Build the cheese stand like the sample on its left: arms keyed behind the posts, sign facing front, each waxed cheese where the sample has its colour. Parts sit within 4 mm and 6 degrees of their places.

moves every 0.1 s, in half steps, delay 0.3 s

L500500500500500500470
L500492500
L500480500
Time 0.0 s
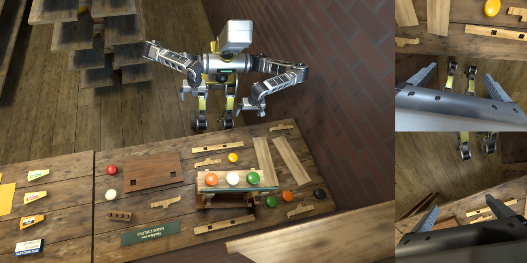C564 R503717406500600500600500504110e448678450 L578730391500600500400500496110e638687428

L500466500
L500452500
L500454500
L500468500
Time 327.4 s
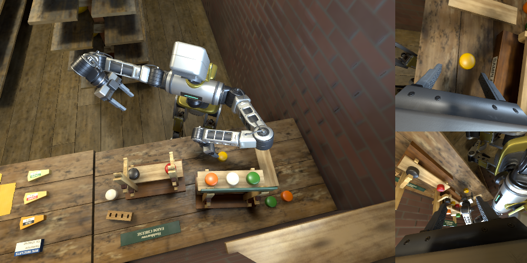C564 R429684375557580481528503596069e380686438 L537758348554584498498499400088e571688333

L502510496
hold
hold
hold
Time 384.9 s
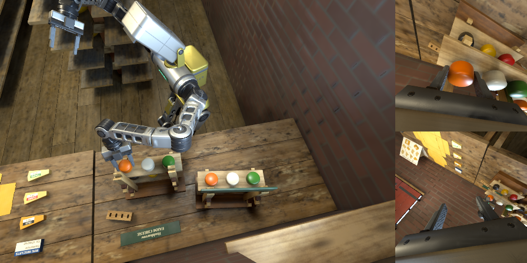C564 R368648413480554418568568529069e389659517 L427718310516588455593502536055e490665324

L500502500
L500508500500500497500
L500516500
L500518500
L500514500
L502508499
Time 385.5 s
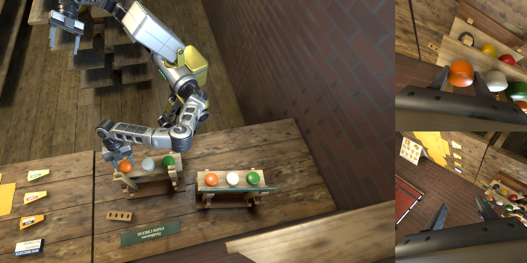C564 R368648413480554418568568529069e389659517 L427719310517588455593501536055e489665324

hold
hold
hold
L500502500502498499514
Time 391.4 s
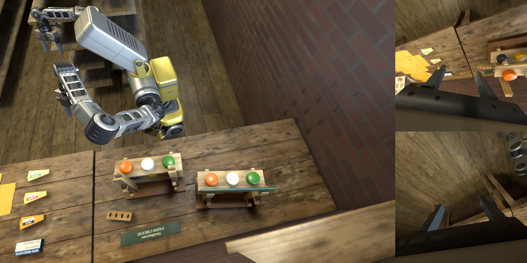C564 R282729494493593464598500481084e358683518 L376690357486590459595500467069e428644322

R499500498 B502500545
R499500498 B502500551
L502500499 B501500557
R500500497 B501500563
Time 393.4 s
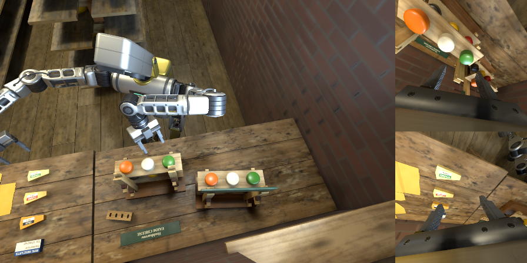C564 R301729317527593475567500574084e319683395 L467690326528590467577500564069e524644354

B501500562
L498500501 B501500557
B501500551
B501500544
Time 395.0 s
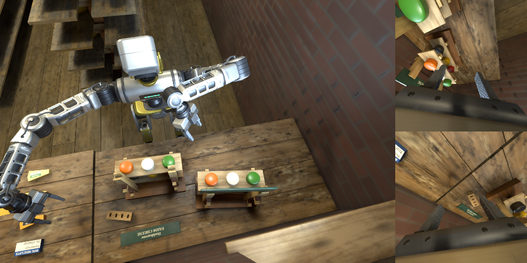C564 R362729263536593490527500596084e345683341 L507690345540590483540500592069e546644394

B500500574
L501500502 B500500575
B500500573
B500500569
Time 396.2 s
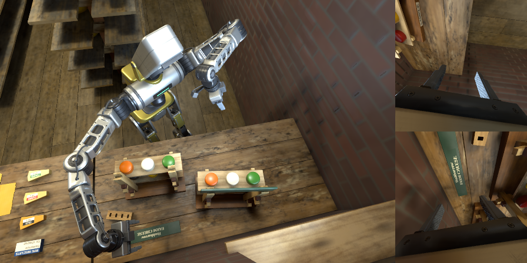C564 R447729243536593508479500598084e394683303 L536690384543590503492500600069e547644445

hold
R503516498
R503536495
R507568492
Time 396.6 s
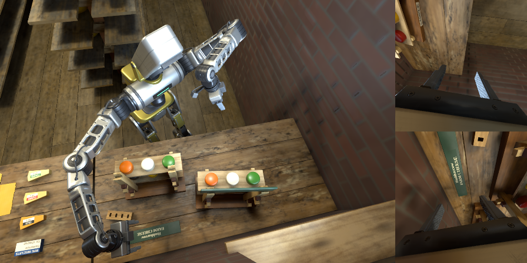C564 R446729243536593508479500598084e394683303 L536690383543590503493500600069e547644445

R508596494
R505616496
R502620499
R495604504
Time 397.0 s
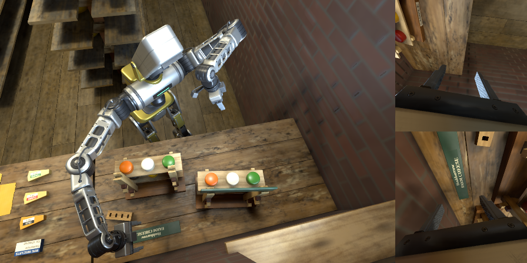C564 R447743242536593508479500598084e395688302 L536690383543590503493500600069e547644445

R492584509
R492556509
R495534507
hold
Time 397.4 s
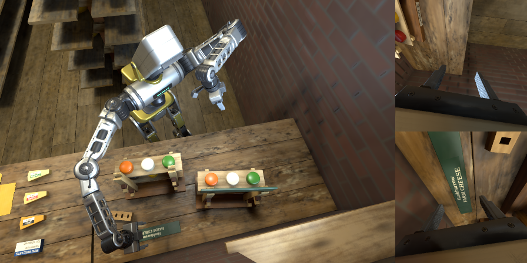C564 R447765243536593508479500598084e396696301 L536690383543590503493500600069e547644445

R500504500
R500500500
hold
hold
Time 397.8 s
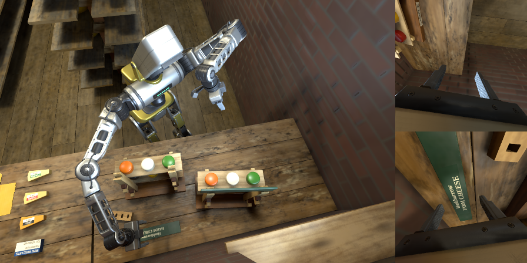C564 R446769243536593508479500598084e396698301 L536690383543590503493500600069e547644445

R506510501
R508524501
R512538503
R515542503
R514532502
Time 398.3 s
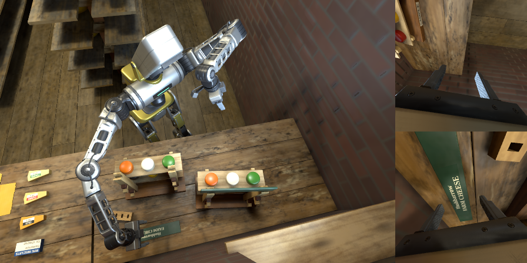C564 R447772244536593508479500598084e397699301 L536690383543590503493500600069e547644445

R508520501
R503510500
hold
hold
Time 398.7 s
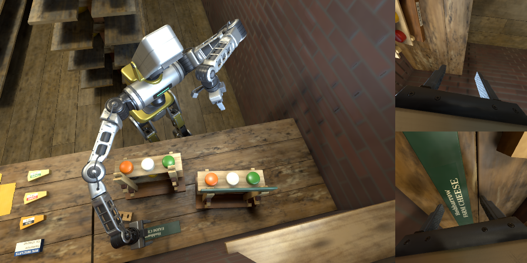C564 R450779244536593508479500598084e400703301 L536690383543590503493500600069e547644445

R498500501500502500460
R500500500500502500460
R500500500501500502460
R500500500501500502490
R500500500500500500490
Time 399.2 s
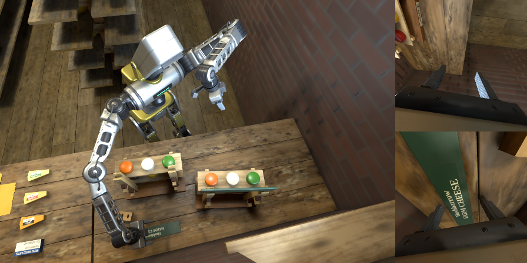C564 R450779244536593507480500598062e400703301 L536690383543590503493500600069e547644445

R500500500500500500490
hold
hold
hold
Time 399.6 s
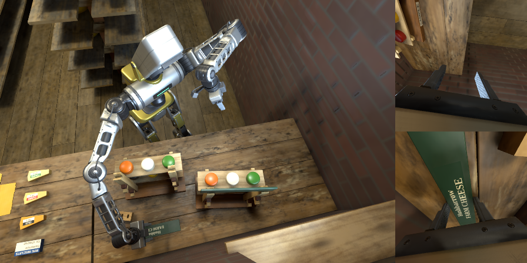C564 R450779244536593508480500598055e401703301 L536690383543590503493500600069e547644445

hold
R500486500
R500470500
R496442501
R494420505
R492398503e471450508
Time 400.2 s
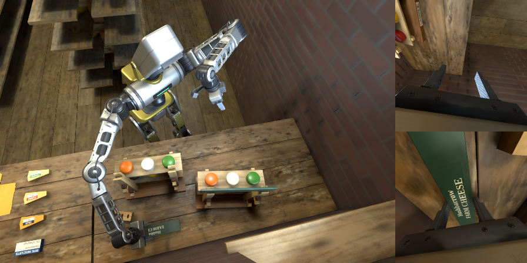C564 R450776244536593508480500598055e400701301 L536690383543590503493500600069e547644445

R494386505e475448507
R498386501
R503396498
R508414497
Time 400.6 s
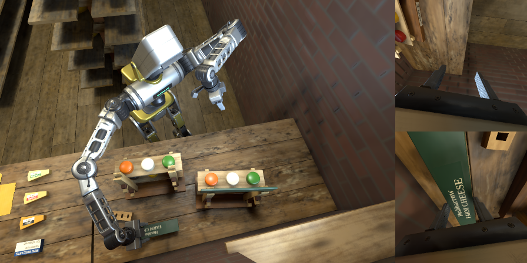C564 R449756245536593508480500598055e393692302 L536690383543590503493500600069e547644445

R508432497
R505454496
R503472498
R503488498
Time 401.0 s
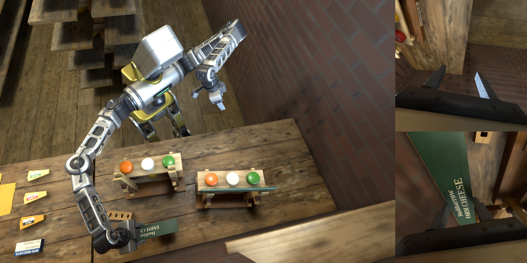C564 R449737244536593508480500598055e394685303 L536690383543590503493500600069e547644445

R502496499
hold
hold
B498500496
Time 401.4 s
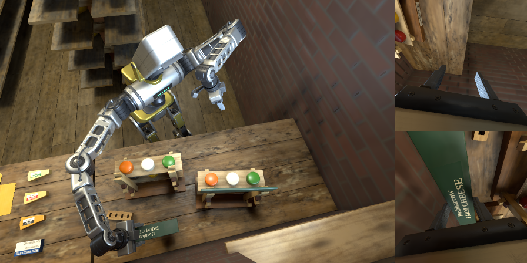C564 R450733244536593508479500598055e395684303 L536690383543590503493500600069e547644445

B494500485
B487500469
R496500501 L497498500 B480501453
R493500501 B474501441
R494498502 L497500500 B471502433
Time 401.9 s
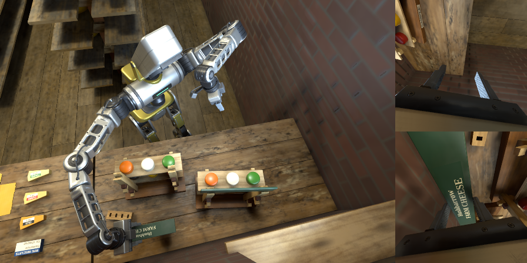C564 R441734246536593506484499599055e388684307 L533690381543590501497500600069e546644442

B470502429
B470502430
B472502436
B477501446
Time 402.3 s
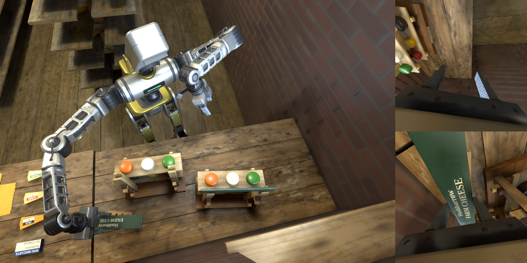C564 R399734259537593499503500600055e360684329 L516690374543590493516500599069e541644431

B483501458
B489500473
R505502496 L503500500
R506500498
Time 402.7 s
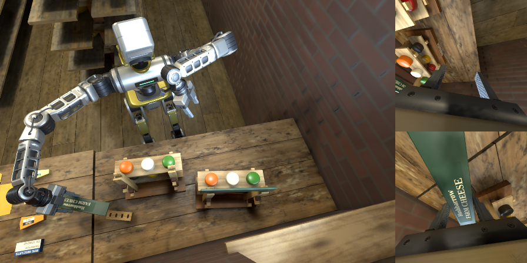C564 R366733277536593493519500598055e339684352 L500690371541590486532500595069e534644423

hold
hold
hold
hold
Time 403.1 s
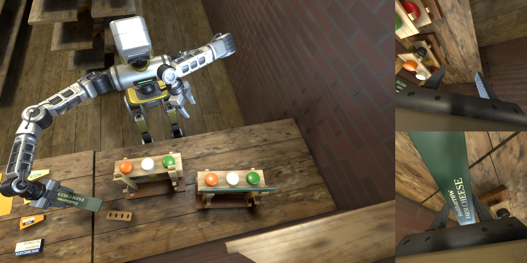C564 R364734279536593493521500598055e338684355 L499690371541590485534500594069e534644423

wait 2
R501498502
R507486505
R515472509496500498500
R536454507486498495500
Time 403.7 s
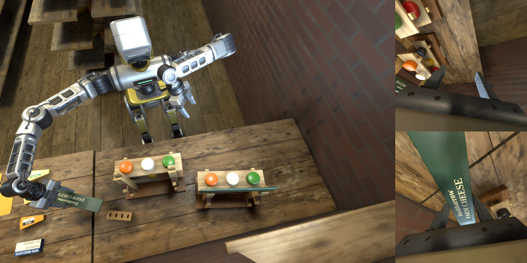C564 R364733279536593493521500598055e337684355 L499690371541590485534500594069e534644423

R558444500476496488500
R577438488466494483500
R588438477459492476500
R593438476455490475500
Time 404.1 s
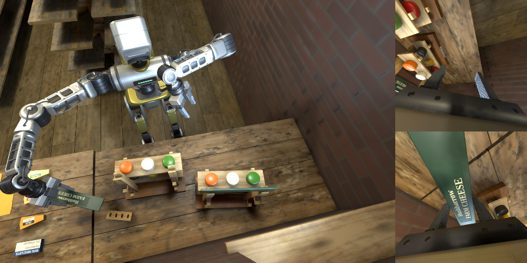C564 R369726280538591487520506598055e334682359 L499690371541590485534500594069e534644423

R594438480452488474500
R593436483450486475500
R591436487449484477500
R591436493447482481500
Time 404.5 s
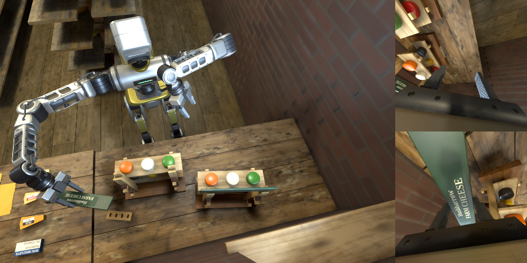C564 R388713276553576464517532593055e330683361 L499690371541590485534500594069e534644423

R589432497445480482500
R588430502445480482500e508502491
R587428508446482479500
R587424513446484479500
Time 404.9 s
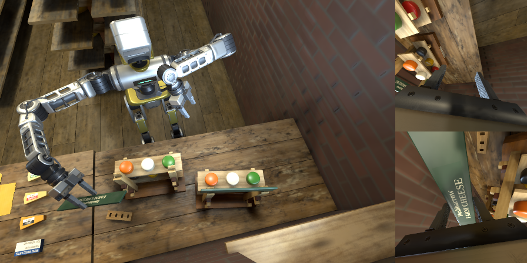C564 R410698273571546446513566573055e330685361 L499690371541590485534500594069e534644423

R585424517447486481500
R584422526447488481500
R580420531448490479500
R574422539453494479500
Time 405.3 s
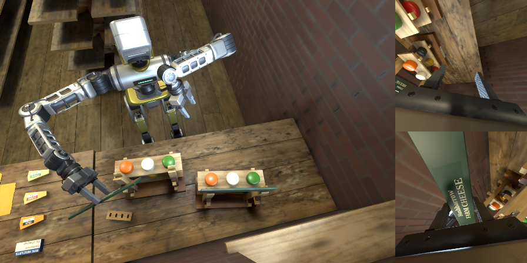C564 R426684275581517443516586548055e334687358 L499690371541590485534500594069e534644423

R570426544458500479500
R559440546468506482500e527440492
R545454541477512487500e524432499
R534474540489520493500e524430504
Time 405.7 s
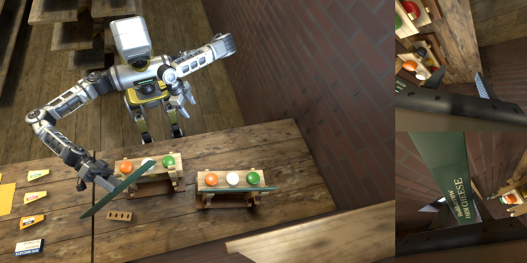C564 R443668282584485448527595516055e340687352 L499690371541590485534500594069e534644423

R528492542499530498500e529418511
R519520541506538508500e535412516
R511548537513542520500
R501574530515542529500e543444510
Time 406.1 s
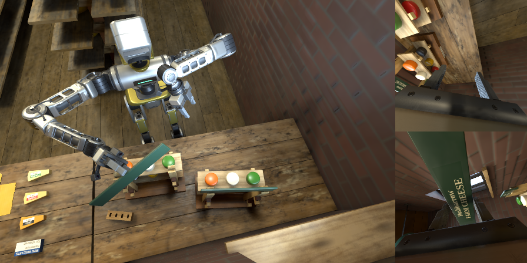C564 R452660291576471442536593499055e346671353 L499690371541590485534500594069e534644423

R493594526513538533500e539476495
R489596519509528531500e529506482
R490584513505518526500e522516480
R493564508500510520500e518514484
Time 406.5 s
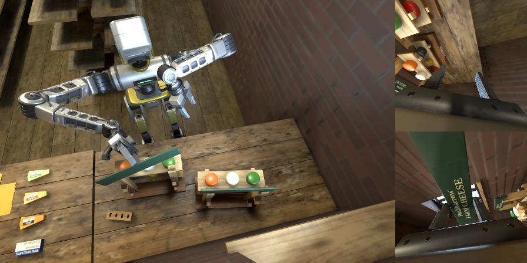C564 R454671299559487420520598498055e354659355 L499690371541590485534500594069e534644423

R500542503497504512500e514508489
R503522500
hold
R500500500500500500500
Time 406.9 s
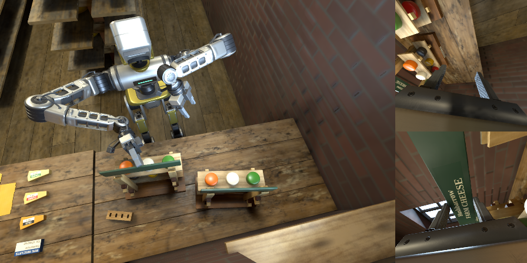C564 R452688301550499413501600499055e358662351 L499690371541590485534500594069e534644423

hold
R500500500
R499500498
R498502497498500501500e495510497
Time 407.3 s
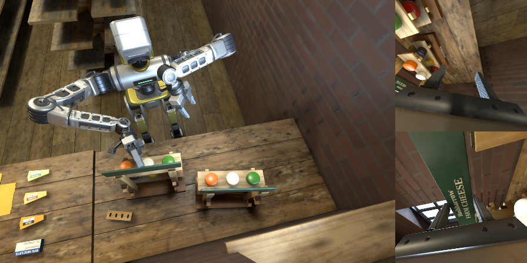C564 R453689301550499413500600499055e359662351 L499690371541590485534500594069e534644423

R498504497e492516493
R499508498e494520492
R499510498e495516494
R500512500
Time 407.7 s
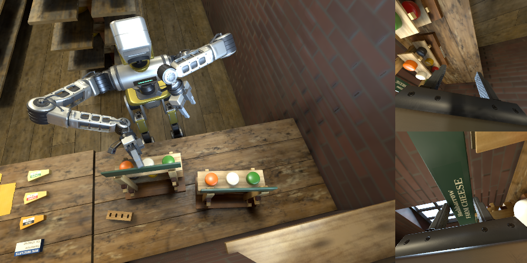C564 R452690301550499413500600498055e358664350 L499690371541590485534500594069e534644423

R500510500
R500510500
R500512500
R500512500
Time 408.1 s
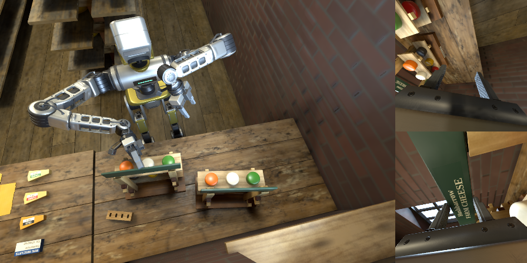C564 R452692301550498413500600498055e358667349 L499690371541590485534500594069e534644423

R500512500
R500510500
R500510500
R500510500
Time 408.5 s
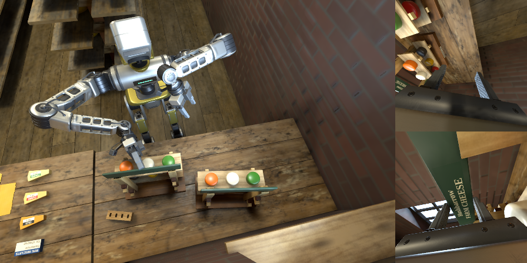C564 R452695301550498413500600498055e358668348 L499690371541590485534500594069e534644423

R500512500
R500512500
R500508500
hold
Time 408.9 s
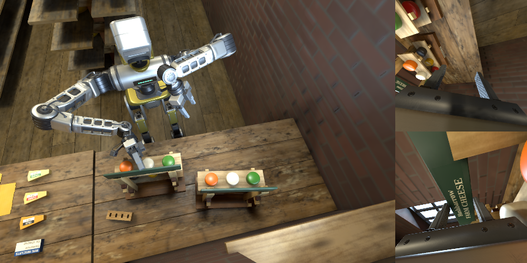C564 R452697301550499413500600498055e358669347 L499690371541590485534500594069e534644423

hold
R500506500503500500519
hold
hold
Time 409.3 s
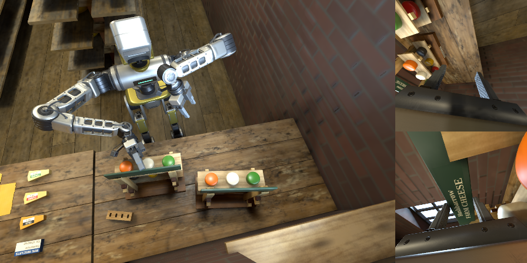C564 R452697301550498413500600497055e359670347 L499690371541590485534500594069e534644423

hold
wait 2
R493500511
R486500524
R483496531501500502500
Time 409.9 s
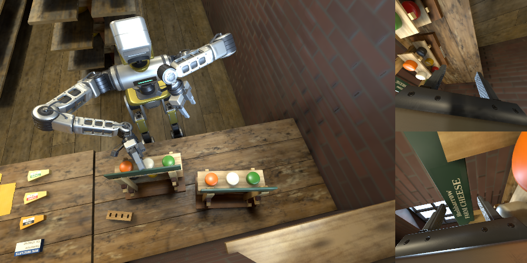C564 R452698301550499413500600499074e359670347 L499690371541590485534500594069e534644423

R488490530502500503500e486484511
R496470524509496505500e484468522
R505448519515494509500e479452532
R508430517518492514500e475440545
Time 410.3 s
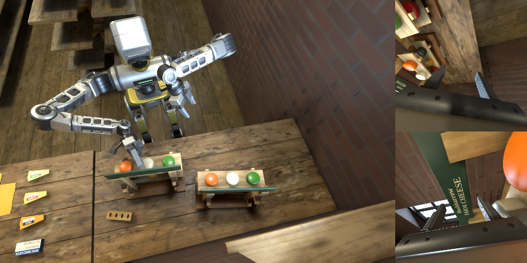C564 R449698306550500413499600499074e356669349 L499690371541590485534500594069e534644423

R508422517521490517500e475434555
R505418516522488518500
R504420515523488520500e481450550
R500424513523488520500e488466540
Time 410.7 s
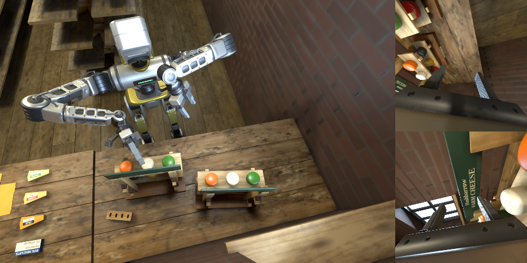C564 R450686310553513416491599510074e351657358 L499690371541590485534500594069e534644423

R500424513522486518500e494478525
R497422512522488516500e501486512
R497420512522488516500
R497428512520490512500
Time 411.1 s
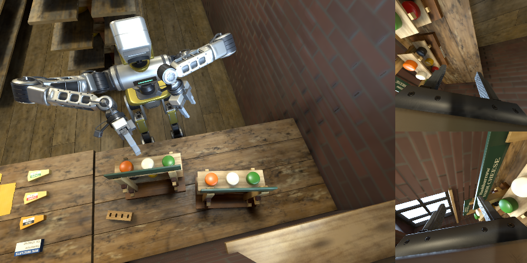C564 R451669313557534425476594524074e348649367 L499690371541590485534500594069e534644423

R496438511516492510500
R495456507509494505500
R498472504
R498488501501500502500
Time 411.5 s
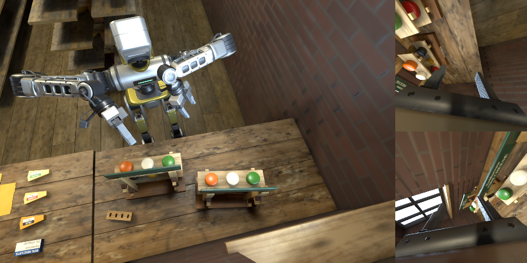C564 R450652315559549436466587536074e351646367 L499690371541590485534500594069e534644423

hold
hold
hold
hold
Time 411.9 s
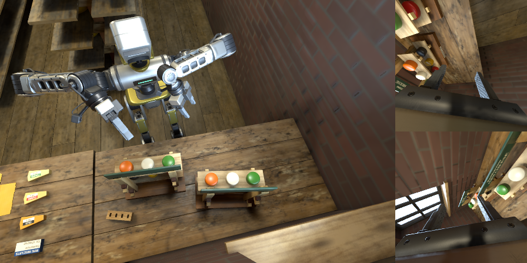C564 R449647316559553439463585538074e353645367 L499690371541590485534500594069e534644423

hold
hold
hold
hold
